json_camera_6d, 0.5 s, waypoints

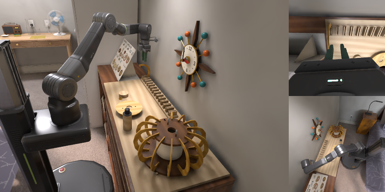R 0 -283 1392, -4 87 49, 41 46 -79, 23. Base. Camera 655, 4 -87 -49
{"arm": {"position": [0.000, -0.283, 1.392], "rotation": [0.913, -0.167, 0.371, 0.406, 0.459, -0.791], "gripper": 0.023}, "base": [0.000, 0.000, 0.000]}

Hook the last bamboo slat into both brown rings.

{"arm": {"position": [-0.004, -0.254, 1.451], "rotation": [0.951, -0.124, 0.282, 0.306, 0.480, -0.822], "gripper": 0.023}, "base": [0.000, 0.000, 0.000]}
